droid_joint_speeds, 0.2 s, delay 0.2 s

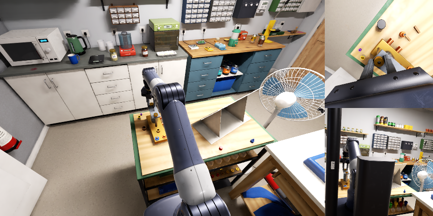R joints -2 65 33 0 82 -148, 707 28 159, 0 0 -100, -49 -87 0, 33. Torso joints 578. Base. Camera 23 133 759, 71 -19 -68, -25 -97 0

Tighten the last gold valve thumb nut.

[-0.01, 0.01, -0.02, -0.02, 0.02, 0.04, 1.00, 0.000, 0.000, 0.000, 0.00]
